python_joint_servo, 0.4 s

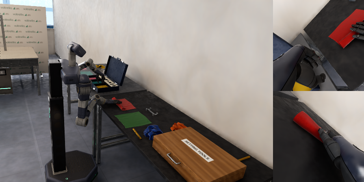R joints -91 5 40 103 -51 -65 52, 436 41 817, 42 1 -91, 91 4 42, 30, tips 56 104 74, 27 145 95, 4 154 102, -18 145 97, -40 125 82. L joints 85 80 -58 131 81 -90 33, 367 272 1033, 0 0 -100, -99 14 0, 25, tips 15 -27 124, 21 -66 125, 4 -67 125, -13 -67 121, -28 -69 109. Torso joints 534. Base. Camera -304 -1887 1799, 43 83 -35, 90 -43 8
right.servo_j([-1.596, 0.085, 0.693, 1.792, -0.882, -1.130, 0.914])
right.gripper.move(0.030)
right.move_thumb(0.056, 0.104, 0.074)
right.move_index(0.027, 0.145, 0.095)
right.move_middle(0.004, 0.154, 0.102)
right.move_ring(-0.018, 0.145, 0.097)
right.move_little(-0.040, 0.125, 0.082)
left.servo_j([1.476, 1.399, -1.013, 2.280, 1.420, -1.574, 0.574])
left.gripper.move(0.025)
left.move_thumb(0.015, -0.027, 0.124)
left.move_index(0.021, -0.066, 0.125)
left.move_middle(0.004, -0.067, 0.125)
left.move_ring(-0.013, -0.067, 0.121)
left.move_little(-0.028, -0.069, 0.109)
torso.move(0.534)
base.move(0.000, 0.000, 0.000)

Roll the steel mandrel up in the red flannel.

right.servo_j([-1.553, 0.124, 0.712, 1.751, -0.869, -1.074, 0.875])
right.gripper.move(0.029)
right.move_thumb(0.056, 0.105, 0.074)
right.move_index(0.027, 0.143, 0.097)
right.move_little(-0.039, 0.121, 0.086)
left.servo_j([1.474, 1.399, -1.015, 2.278, 1.418, -1.574, 0.573])
left.move_thumb(0.014, -0.026, 0.124)
left.move_ring(-0.012, -0.067, 0.121)
